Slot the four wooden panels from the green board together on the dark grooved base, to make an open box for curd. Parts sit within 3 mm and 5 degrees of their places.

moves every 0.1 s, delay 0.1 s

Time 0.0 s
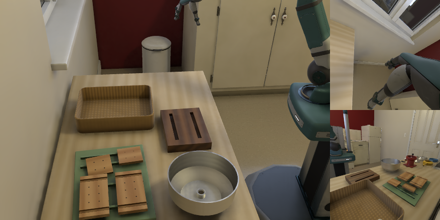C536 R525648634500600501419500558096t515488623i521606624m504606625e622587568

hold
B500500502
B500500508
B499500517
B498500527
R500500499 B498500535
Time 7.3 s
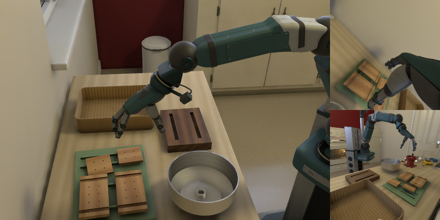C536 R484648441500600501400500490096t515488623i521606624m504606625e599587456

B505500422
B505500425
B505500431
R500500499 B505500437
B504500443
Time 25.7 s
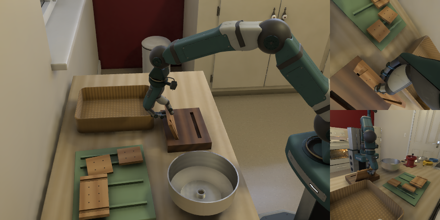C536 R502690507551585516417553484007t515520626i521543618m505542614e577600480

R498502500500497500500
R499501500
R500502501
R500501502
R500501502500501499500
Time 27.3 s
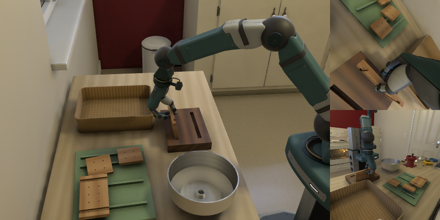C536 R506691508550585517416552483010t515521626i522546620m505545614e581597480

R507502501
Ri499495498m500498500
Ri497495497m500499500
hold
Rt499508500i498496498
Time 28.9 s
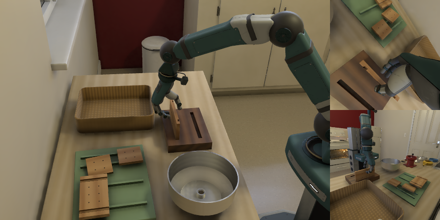C536 R508682507548586518416551483034t515521625i523570625m504569625e585593478

R466491457500498506500i499501500
R461501449500498507500
R461506448499499507500
R460508448499499507500t500501500
R460509448498500508500
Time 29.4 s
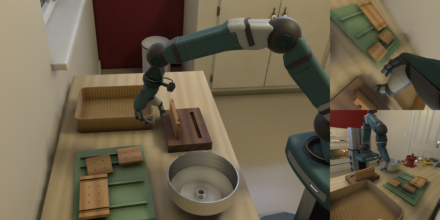C536 R492679487539590519412543481035t515522625i521571625m504571625e580596471

R460508448498500508500
R460508448497500508500
R460509447497501508500
R460509447496501508500
R460508448496502508500
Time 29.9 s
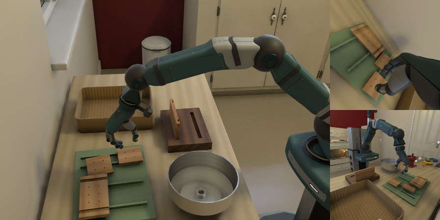C536 R471684459527595515407530479034t515522625i521571625m504571625e569606462

R460509448495502508500
R461510449495502508500
R463513451495502507500
R469519460495502506500
R477525471496502504500
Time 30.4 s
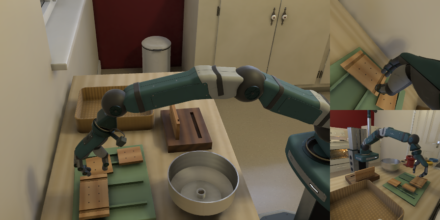C536 R450688432516598507403517480034t515522625i521571625m504571625e556625451

R487522483498501503500
R494517493
R498509498
hold
hold
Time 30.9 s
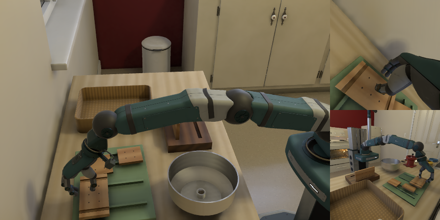C536 R443698424512599503403512481034t515522625i521571625m504571625e552638447

hold
R500506501500501500500
R499512501
R499512501500501499500
R500508500500500498500
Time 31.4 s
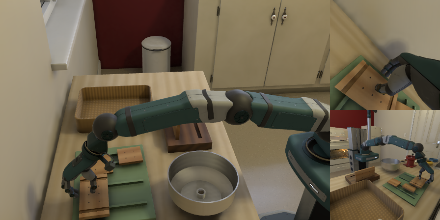C536 R443701424512599503403513482034t515522625i521571625m504571625e551640447

R507504501501500496500
R515500503501500494500
R527499505502500490500
R536498506502500488500
R543498507501500492500
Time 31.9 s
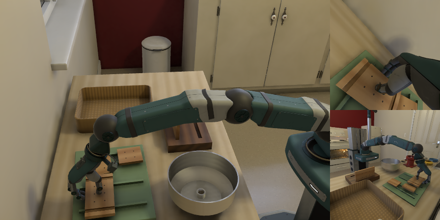C536 R450703425522598504404522482034t515523625i521571625m504571625e552636448

R548498508
R548498509501500495500
R544499508502500491500
R533500506502500490500
R523499504502500491500
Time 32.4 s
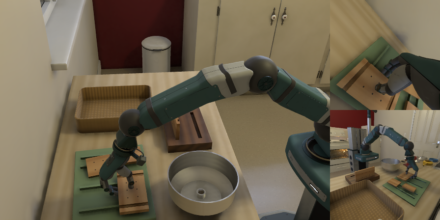C536 R475702430534594507408535483034t515523625i521571625m504571625e565611450

R514500502501500493500
R507501501
R504500501
hold
R502500500
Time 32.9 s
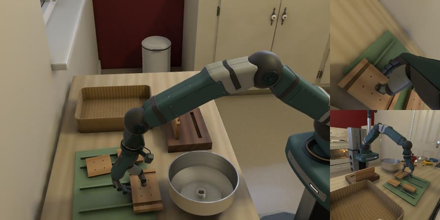C536 R481701431541591508411542483034t515523625i521571625m504571625e566610450

R502500500
R501501500500500499500
R498502500500500498500
R498504500501500492500
R499505500503500485500
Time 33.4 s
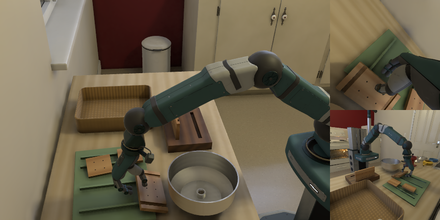C536 R482702431544590508412545484034t515523625i521571625m504571625e564612450

R499504500502500487500
R500502500501500494500
hold
hold
R506502501
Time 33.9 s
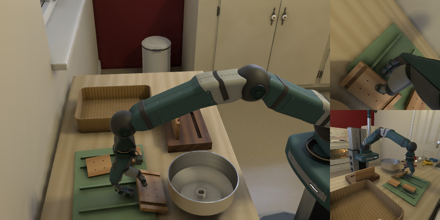C536 R482703431556582511419557485034t515523625i521571625m504571625e560620449

R512502502
R512501502
R508500501
R504500501500500499500
R502500500
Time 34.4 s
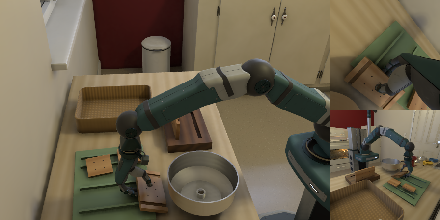C536 R487704432556582511419557485034t515523625i521571625m504571625e562615449

hold
hold
Rt501506500i500493500m500493501
Ri501491499m500490497
Ri500489498m500489496
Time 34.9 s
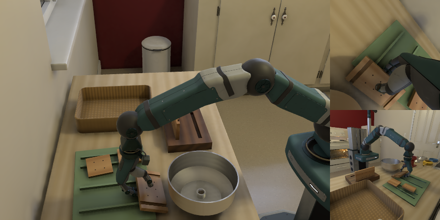C536 R487704432557582511420558485024t516527625i522566625m504566625e562615449

Ri500488496m500489495
Ri499490497m500489495
Ri499491497m500490494
Rt500502499i499492497m500490493
Rt500505499i499491497m501490494
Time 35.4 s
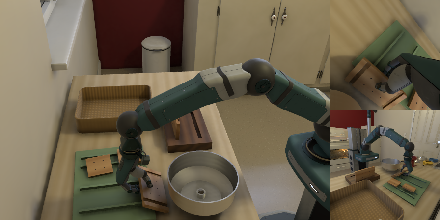C536 R487704432557582511420558485012t516525625i521552621m504553618e562615449

Rt500509498i499491497m501491494
Rt501513497i500491496m501491494
Rt501518496i500490495m500491495
Ri499490494
R500500500
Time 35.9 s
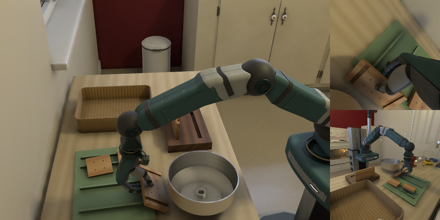C536 R487703432557581511420558485010t516523625i524547620m506548616e562615449

R500499500t499509499i497495497m499493497
R501497500t499513498i496492495m498492496
R502493500t499515498i495491494m499492495
R504489501i496491494m499491494
R505485501t499517498i495491494m499491493
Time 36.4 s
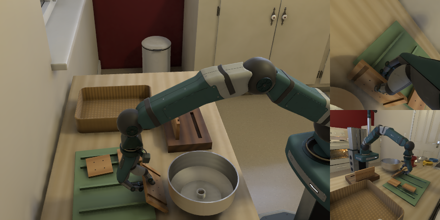C536 R488701432557581511420558485007t515521626i522543617m505543614e564613450

R506482501t500519497m500492493
R506480501
R505479501
R503481501
R501485501
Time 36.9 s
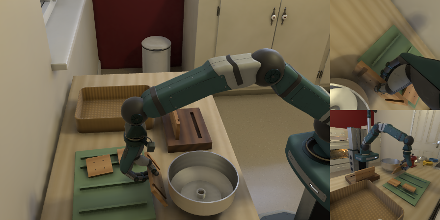C536 R491691433556582511420557485006t515520626i521541617m505542613e568608450

R501491500
R500496500
R500499500
hold
R500499500
R500492500
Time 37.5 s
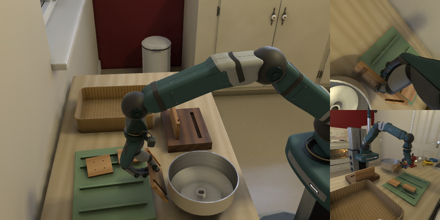C536 R491688433557582511420558485006t515520626i521541617m505542613e568607450

R500483500
R501469502500501500500
R502456504500504500500
R505444510500510499500
R510441519500518498500
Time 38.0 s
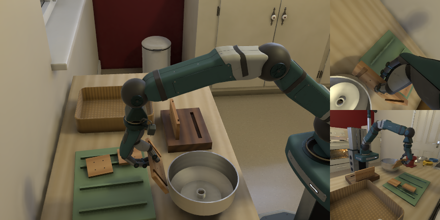C536 R491673434557582508419557488006t515520626i521541617m505542613e572603452

R518454535500533497500
R526472547500545496500
R526489546500544496500
R521499537500537496500
R518504531501532497500
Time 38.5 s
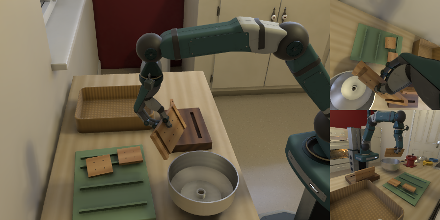C536 R501656450555579474428561534006t515520626i521541617m505542613e583593460

R519505531501531497500
R520504531501531497500
R519504530501531497500
R519504530501531497500
R520504530501531497500
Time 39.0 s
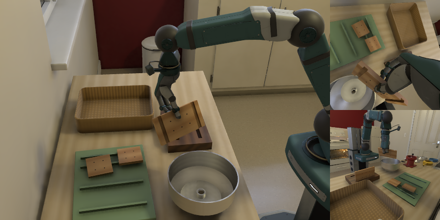C536 R510658466535578448463563568006t515520626i521541617m505542613e593587466

R520504529501531497500
R519504528502531497500
R519503527502531497500
R520503527502531497500
R520504527502531497500
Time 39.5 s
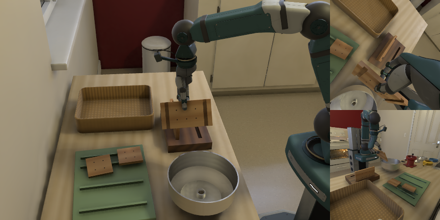C536 R519661481505578438510562578006t515520626i521541617m505542613e602583470

R519504527502530497500
R519504526502530496500
R519503525502531496500
R519504525502531496500
R518505525502530496500
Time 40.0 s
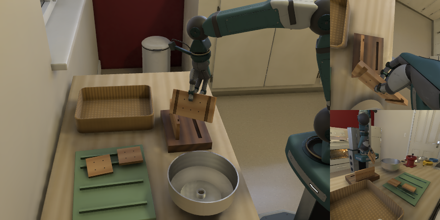C536 R528663497476581447554557562006t515520626i521541617m505542613e608581472

R517505525503530496500
R517508524503530496500
R518521525503531496500
R518535525503531495500
R512540518502522496500
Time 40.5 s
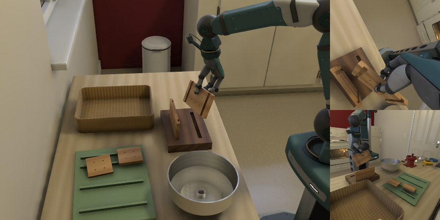C536 R537668512457585470583550524006t515520626i521541617m505542613e610581475

R505536508501511498500
R501526501501504500500
R500515499
R500507499
R500502500500500500500
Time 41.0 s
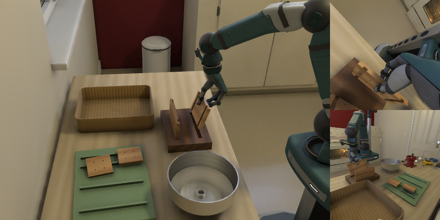C536 R541685518455587482588547506006t515520626i521541617m505542613e605584479

hold
hold
R500503500500499500500
R500507500
R501507501500501500500
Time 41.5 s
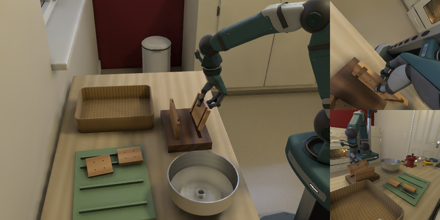C536 R541686518455587481588547507006t515520626i521541617m505542613e605584479

R502503501500502500500
R501501501
R499501502500501500500
hold
R500502501500500500500
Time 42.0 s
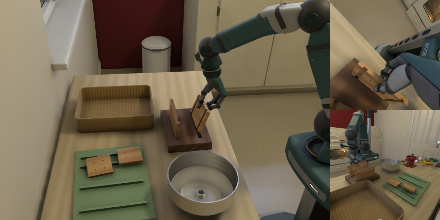C536 R541688518455587482588547505006t515520626i521541617m505542613e604584480

R500504498500498501500
R500506497500496501500
R501506496499496500500
R501505496499496500500t500511498i500502502m500501501
R501503498499496500500t501515497i501504503m500502502
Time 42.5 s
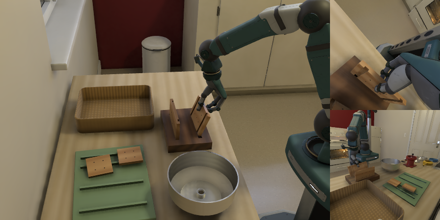C536 R541690517455587480588547509006t514520626i521541617m505542613e603584480

R502501500499497501500t502518496i501505503
R502501501500498501500t502520495i500502501
R501502500500499500500t503521494i499498498m500496497
R500502499t503522494i498494496m500492494
R500501498500500500500
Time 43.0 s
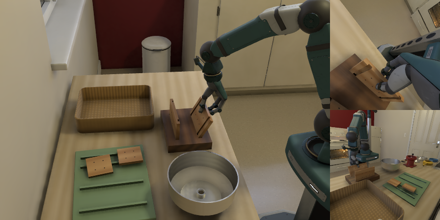C536 R541691516455587477587548513007t515526625i522548620m505548617e604584480

hold
Rt500504499i498492496m500495497
Rt500504500
Rt501505500i499491495
R499500499t501510500i500491495m500496498
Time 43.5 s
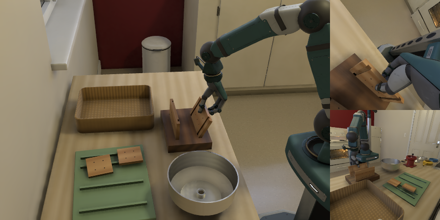C536 R541692516455586477587548513008t515522626i519544618m505545615e604584480

R496498499t502513499i501491495
R493496498500500499500t502517498m500497498
R491497498499500499500
R491499499499500499500t501507498i501500500
R491502500499500499500t500506497i501499499m500496497
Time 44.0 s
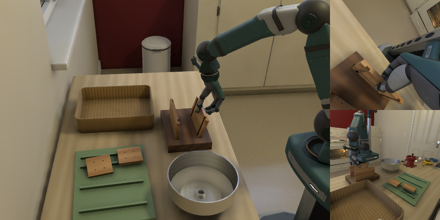C536 R539691515457587477587547512007t516522627i519544618m505545615e602585480

R490504500500500499500t500506497
R490503499500500499500t500511497
R490501500500500499500t501517496
Rt502520495m500496498
R497501500
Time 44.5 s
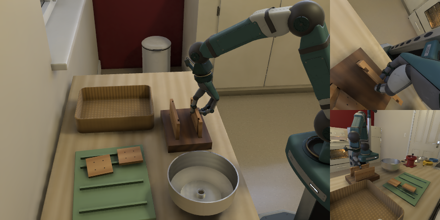C536 R534691514459588476589544512010t516521625i521547619m505545614e597587482

hold
hold
hold
Rt501512497i500496498m500496498
Rt500504500i500499500m500499500
R500501502t500499500i500501500m500501500
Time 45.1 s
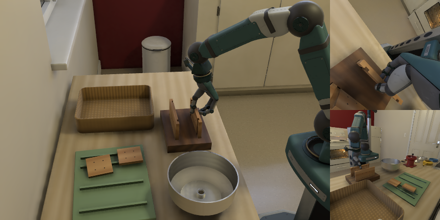C536 R534691514459588476589544512010t517522624i521548619m505546614e597587482

Rt500497500i500503501m500503501
R501501503t500496499i500507501m500507502
Rt499486499i501528505m499523508
Rt499485500i500529505m499527509
Rt499491500i500526503m499528507
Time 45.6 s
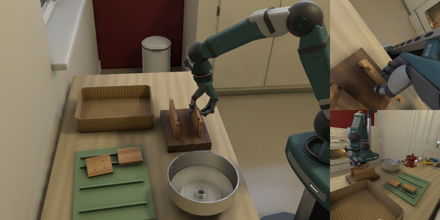C536 R534692515459588476589545512027t517516624i521559622m505556618e597588482

Rm500518503
Ri500507500m500510501
Rm500505501
Rt500501500
hold
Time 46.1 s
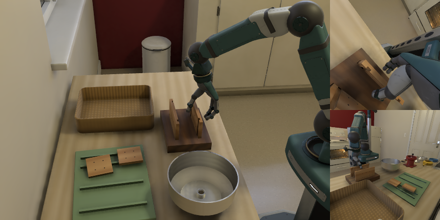C536 R534692515459588476589545512064t516506624i521585625m504585625e597587482

hold
hold
R499500500
R498499500
R497497499
R497495499
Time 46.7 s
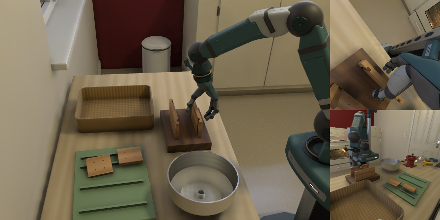C536 R533692515459588476589545512064t516507624i521586625m504586626e597588482

R498489500
R498480500500499500500
R497469498500496501500
R495462494499489503500
R487462486498471507500
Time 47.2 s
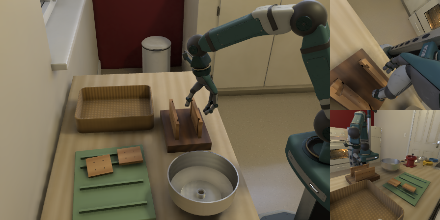C536 R532683514459588475588545514064t516507624i521586625m504586626e600586480

R481470479497457510500
R481485480498458510500
R485496484499465508500
R487501487500470507500
R487501486500471506500
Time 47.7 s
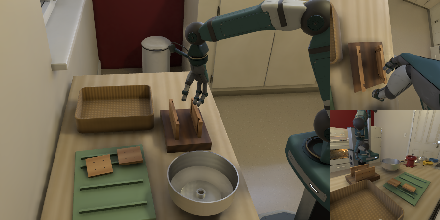C536 R524671503472581448552558562064t516507624i521586625m504586626e603584475

R487501485501471506500
R486501485501470506500
R486501485501470505500
R486501485502470505500
R486502484502470505500
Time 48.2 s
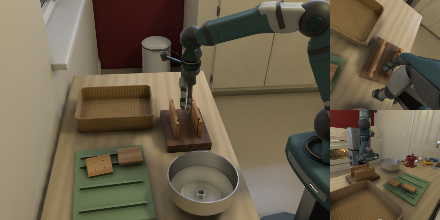C536 R518671495494580440511560579064t516507624i521586625m504586626e601584474

R486501484503470505500
R485501483503470505500
R485501483503470505500
R486503482504470505500
R487504481504470505500
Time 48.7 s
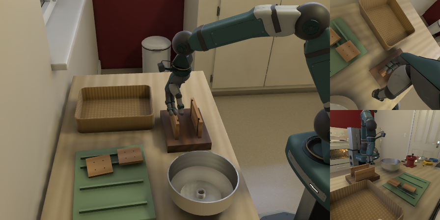C536 R511672487519583447462556574064t516507624i521586625m504586626e597585472

R487505481505470505500
R486505482505470505500
R486507481505470505500
R487509481506469505500
R488510480506469505500
